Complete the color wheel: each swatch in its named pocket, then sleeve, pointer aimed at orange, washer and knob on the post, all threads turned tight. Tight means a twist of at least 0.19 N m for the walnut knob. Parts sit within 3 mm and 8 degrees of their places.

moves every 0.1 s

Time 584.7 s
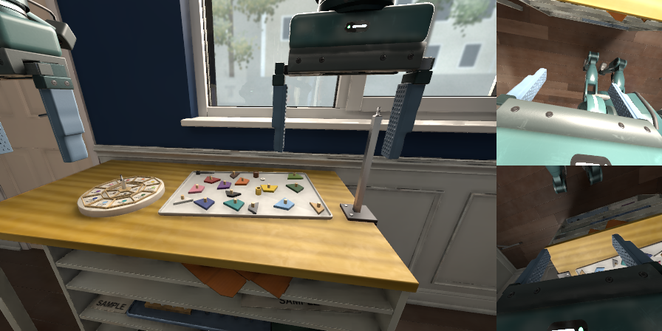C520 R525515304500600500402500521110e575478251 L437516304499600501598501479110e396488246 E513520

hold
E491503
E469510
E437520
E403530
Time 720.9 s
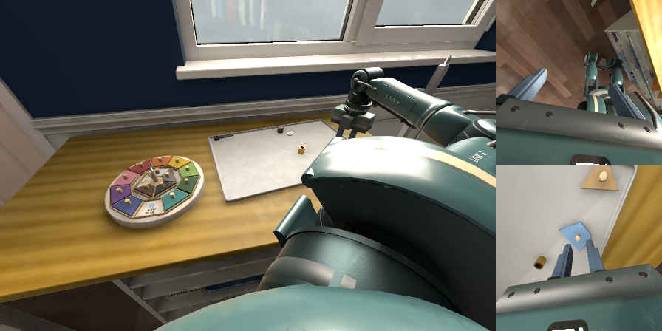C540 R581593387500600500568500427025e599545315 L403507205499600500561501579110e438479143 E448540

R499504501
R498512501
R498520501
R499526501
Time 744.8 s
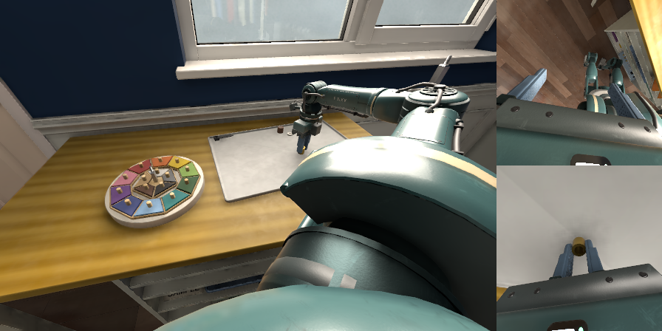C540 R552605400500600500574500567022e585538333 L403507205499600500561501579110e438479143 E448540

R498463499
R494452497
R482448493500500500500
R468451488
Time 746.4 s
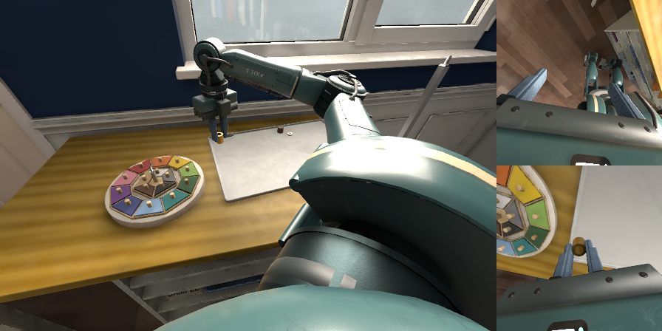C540 R476576371500600500574500567022e546538353 L403507205499600500561501579110e438479143 E448540

R437500476
R437500476e443496502 Le500500500
R438501477e443495497
R440503478e444497493
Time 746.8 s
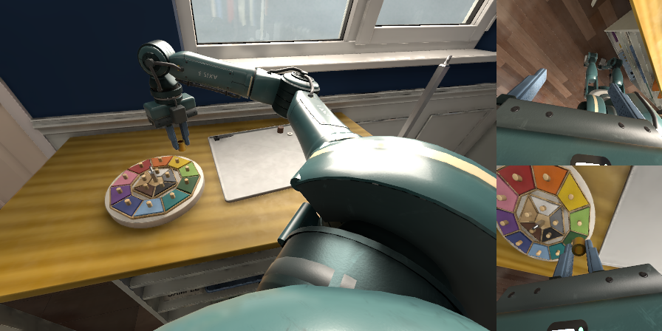C540 R450576361500600500574500567022e523537354 L403507205499600500561501579110e438479143 E448540

R445508479e449499490
R454512483e459503489
R472516490e475506492
R488516496
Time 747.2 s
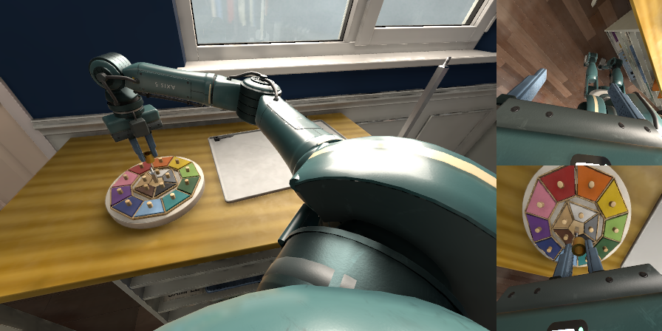C540 R431581354500600500574500567022e505538350 L403508205499600500561501579110e438480143 E448540

R498511500
hold
hold
hold
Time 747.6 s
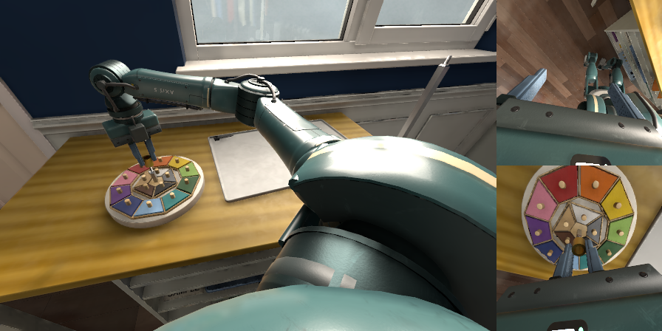C540 R430583354500600500574500567022e505539350 L403507205499600500561501579110e438479143 E448540

R500507500
R500515500
R500518500
R500516500
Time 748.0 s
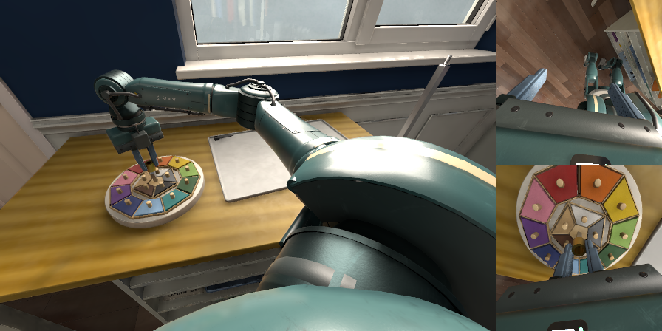C540 R430589354500600500574500567022e505541350 L403507205499600500561501579110e438479143 E448540

R500512500
R500509500
R500505500
hold
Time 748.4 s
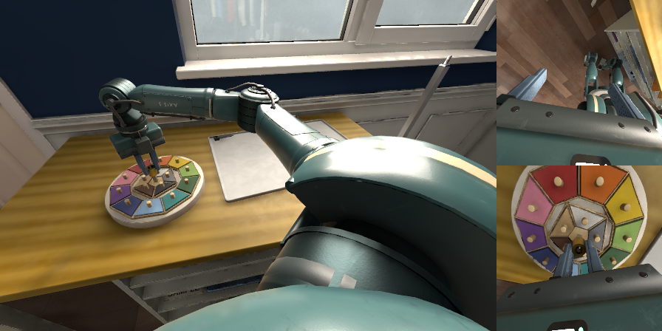C540 R430592354500600500574500567022e505543350 L403507205499600500561501579110e438479143 E448540

hold
hold
R500506500
R500513500
R500516500
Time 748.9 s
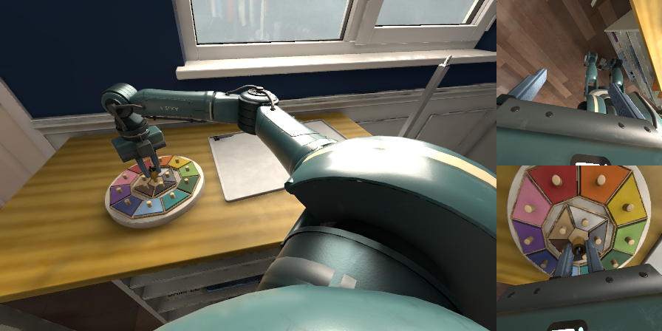C540 R430596354500600500574500567022e505544350 L403507205499600500561501579110e438479143 E448540

R500515500
R500512500
R500508500
R500504500
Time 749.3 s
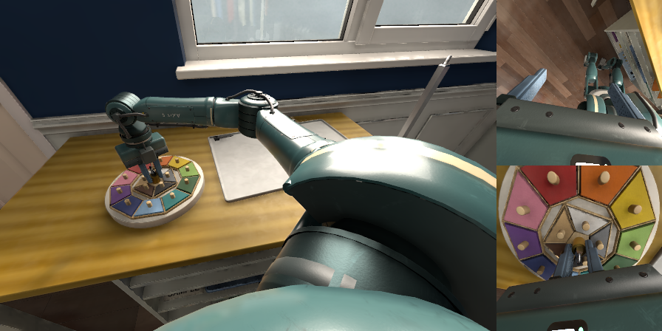C540 R430600354500600501574500567022e505547350 L403507205499600500561501579110e438479143 E448540

hold
hold
R500500500
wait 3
R500500500500500500511
hold
hold
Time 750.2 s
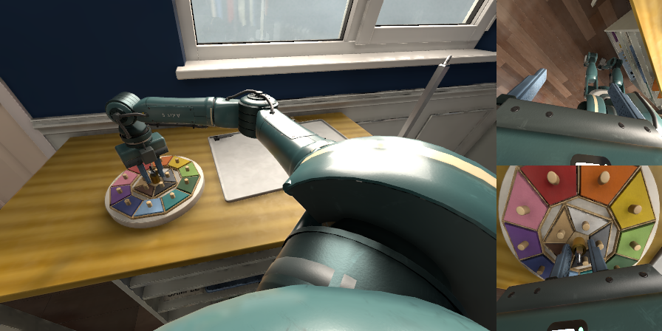C540 R430600354500600500574500567033e505547350 L403507205499600500561501579110e438479143 E448540

hold
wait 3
R500494500
R500485500
R500473500
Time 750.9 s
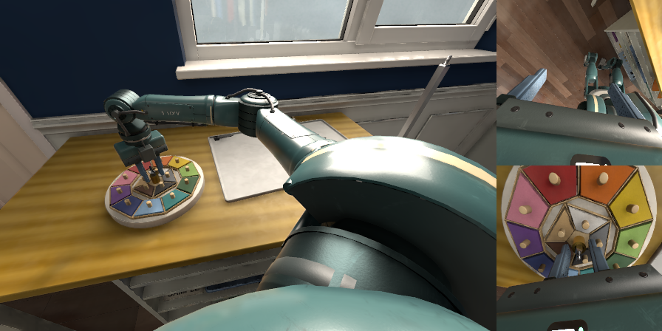C540 R430597354500600500574500567033e505545350 L403507205499600500561501579110e438479143 E448540

R500464500
R500467499
R500476499
R500488500
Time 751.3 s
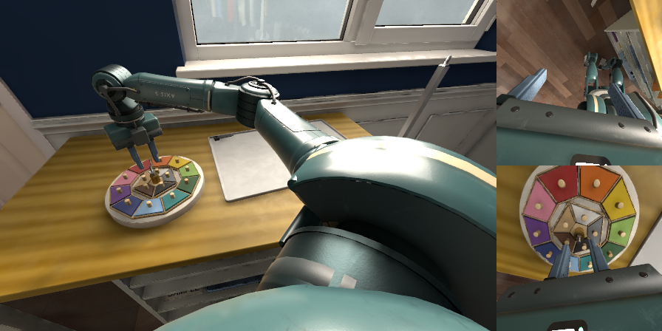C540 R430585354500600501574500567033e505540350 L403507205499600500561501579110e438479143 E448540

hold
hold
R500500500
B499499505
B495497515
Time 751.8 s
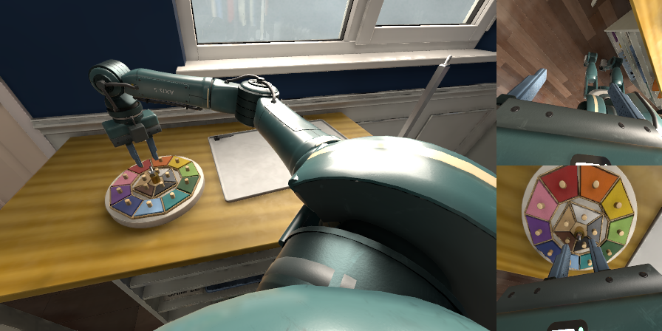C540 R430583354500600500574500567033e504540350 L403507205499600500561501579110e438479143 E448540

B491494529
B487491542
B485488553
B482485563
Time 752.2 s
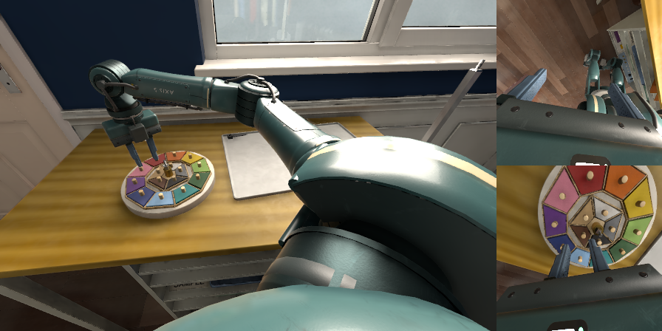C540 R430583354500600500574500567033e505540350 L403507205499600500561501579110e438479143 E448540

B480484570
B479483575
B478482578
B478482579
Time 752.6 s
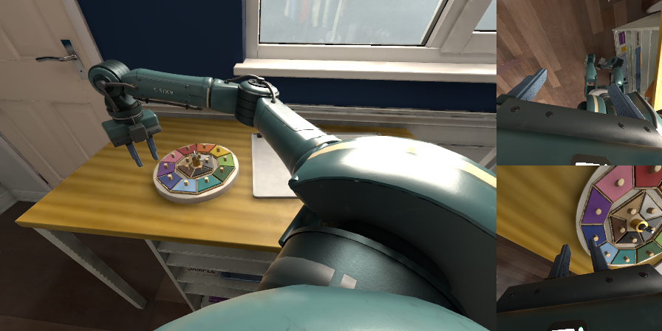C540 R430583354500600500574500567033e504540350 L403507205499600500561501579110e438479143 E448540

B478482577
B479483573
B481485566
B484488558
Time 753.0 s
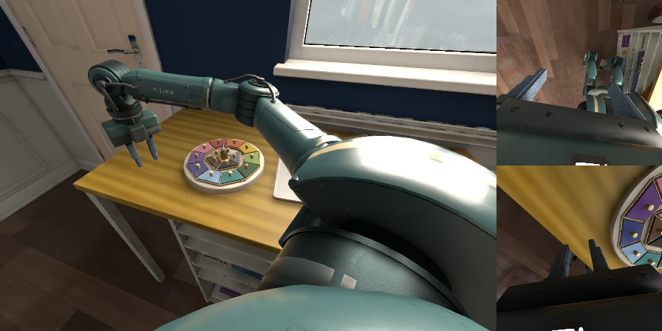C540 R430583354500600500574500567033e503540350 L403507205499600500561501579110e441479142 E448540

B487490548
B490492536
B493495523
hold
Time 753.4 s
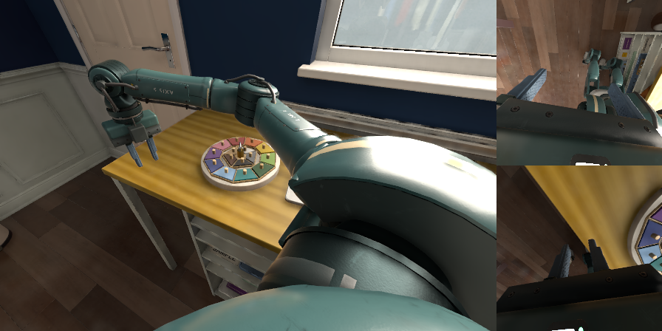C540 R430583354500600501574500567033e504540350 L403507205499600500561501579110e438479143 E448540

hold
hold
hold
hold
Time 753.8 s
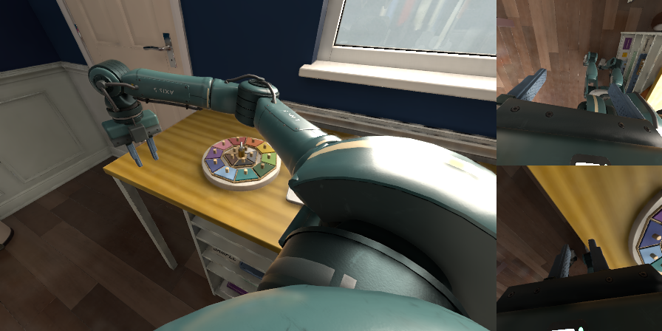C540 R430583354500600500574500567033e505539350 L403507205499600500561501579110e438479143 E448540

hold
hold
R508501504
R519502509
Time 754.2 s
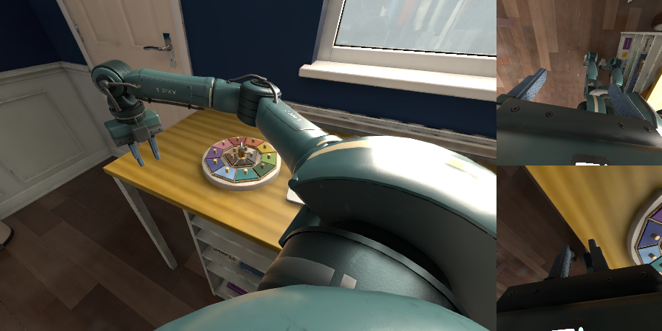C540 R432583354500600500574500567033e506540350 L403507205499600500561501579110e438479143 E448540

R533502516500499500500
R545501521500498500500
R553500525500495500500
R558500527500493501500
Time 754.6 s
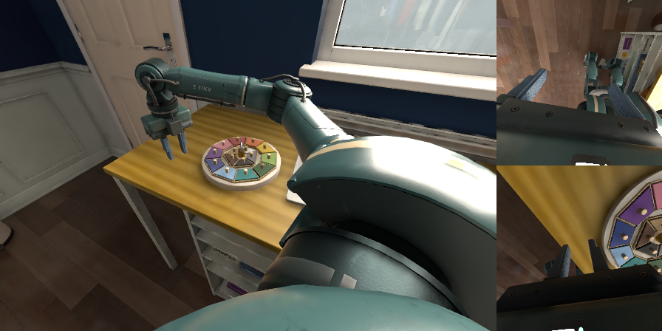C540 R449584363500600501572500570033e522541354 L403507205499600500561501579110e438479143 E448540

R558500528500491501500
R560500528501491500500
R560501528501491500500
R559500528501491501500
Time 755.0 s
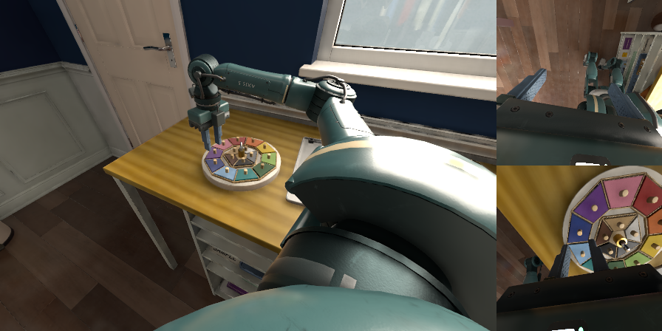C540 R473584374498600502562500578033e545541353 L403507205499600500561501579110e438479143 E448540

R559500528500490501500
R560500528500490500500
R560500528501490500500
R559500529501491501500
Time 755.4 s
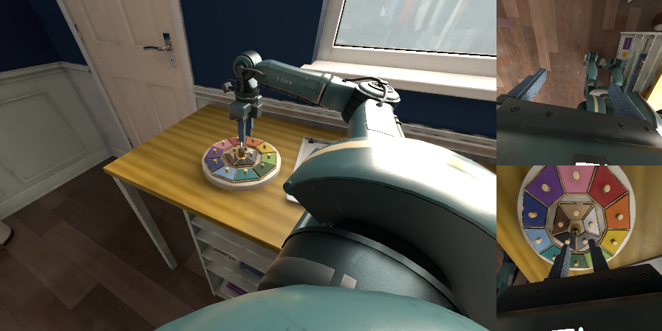C540 R498584386497600502550500586033e564540348 L403507205499600500561501579110e438479143 E448540

R559500529501491501500
R559500528500490500500
R559500528500490500500
R559500528501490501500
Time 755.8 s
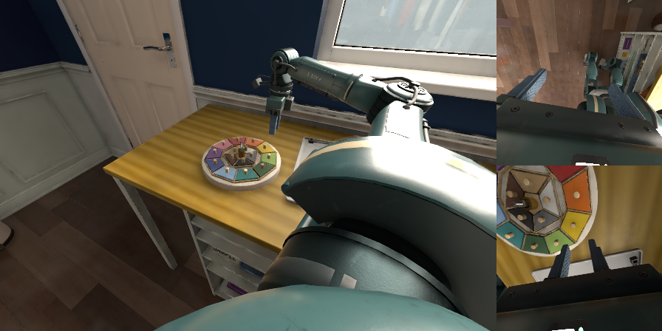C540 R526584399495600501537501593033e575539342 L403507205499600500561501579110e438479143 E448540

R560501528501490501500
R561501528501490500500
R560502529501491500500
R558505528501492500500
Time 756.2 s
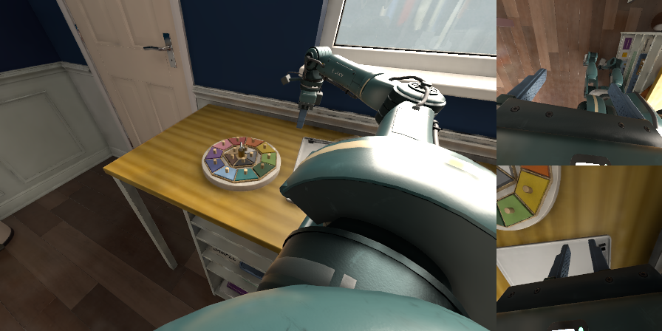C540 R551584411494600501524500597033e578538339 L403507205499600500561501579110e438479143 E448540

R551511525501494500500
R541516520
R524518513
R509517506
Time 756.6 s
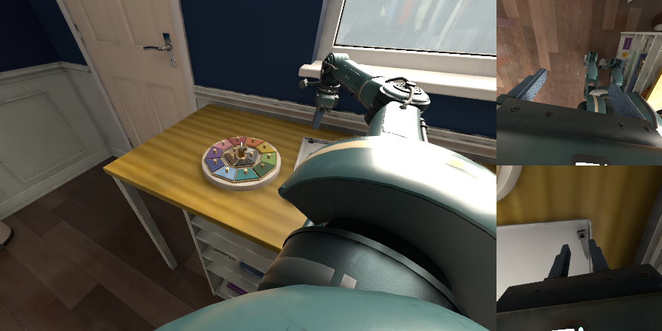C540 R566591418493600501520500598033e574539342 L403507205499600500561501579110e438479143 E448540

R501511502
R500504500500500500500
hold
hold
hold
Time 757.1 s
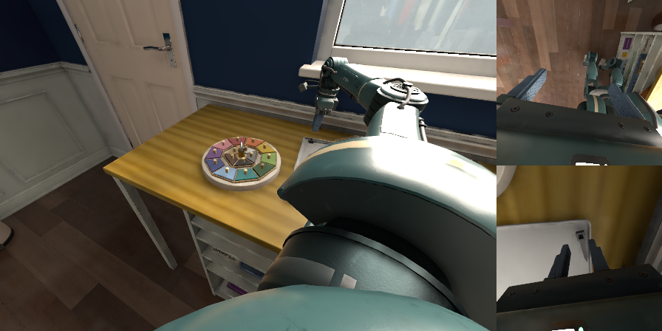C540 R566592418493600501520500598033e574540342 L403507205499600500561501579110e438479143 E448540

hold
R500506501
R500513502
R500522502
R500526501500499500500
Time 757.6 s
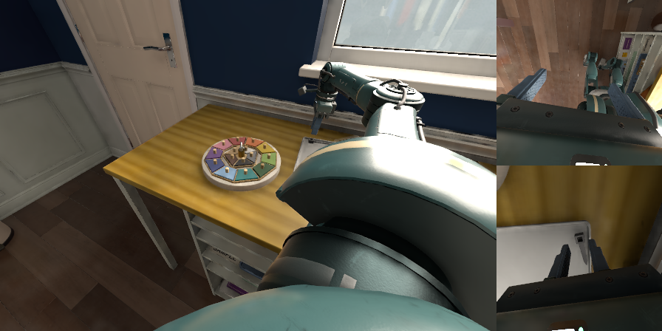C540 R566597419493600501520500598033e573540343 L403507205499600500561501579110e438479143 E448540

R500525501
R500521500
R500515500
R501510500
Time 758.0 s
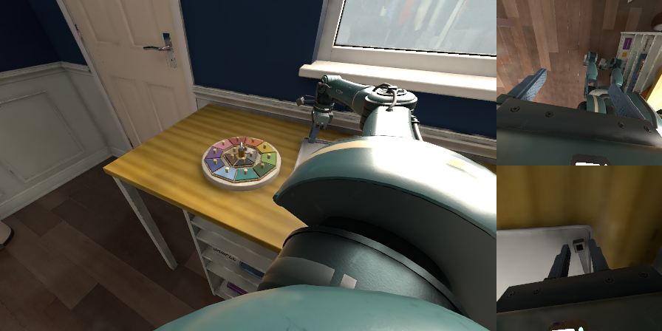C540 R566606419493600501519500598033e572542344 L403507205499600500561501579110e438479143 E448540

R500505500
hold
hold
hold
